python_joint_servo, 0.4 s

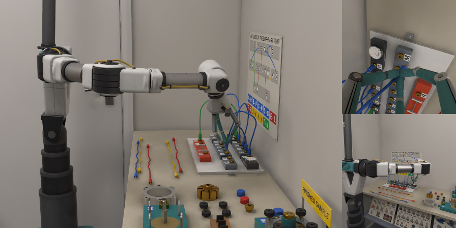R joints 93 59 -92 72 -74 68 28, 689 -316 126, 27 32 -91, -93 35 -15, 0, tips 0 -5 200, 6 3 198, -6 6 200. Torso joints 310. Base. Camera 350 -1933 583, 8 97 -21, 100 -8 0
arm.servo_j([1.622, 1.023, -1.603, 1.249, -1.296, 1.185, 0.493])
arm.gripper.move(0.000)
arm.move_thumb(0.000, -0.005, 0.200)
arm.move_index(0.006, 0.003, 0.198)
arm.move_middle(-0.006, 0.006, 0.200)
torso.move(0.310)
base.move(0.000, 0.000, 0.000)

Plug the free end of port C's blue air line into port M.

arm.servo_j([1.525, 1.038, -1.568, 1.243, -1.239, 1.037, 0.420])
arm.move_thumb(0.000, 0.003, 0.197)
arm.move_index(0.000, 0.000, 0.196)
arm.move_middle(0.005, -0.003, 0.196)
